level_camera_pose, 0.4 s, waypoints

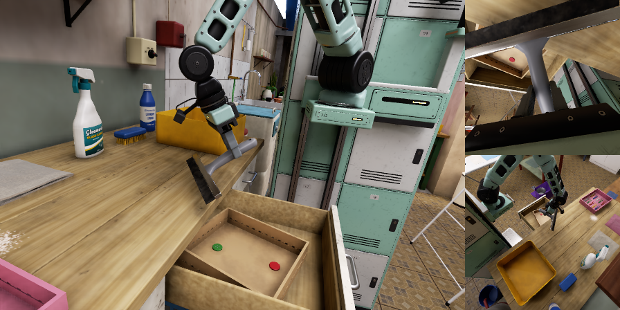R 22 190 600, 46 88 10, -30 5 95, 29. Camera 1183, 3 32 95, 100 -10 0
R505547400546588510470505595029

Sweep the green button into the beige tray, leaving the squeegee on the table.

R486554387522597497485506599000
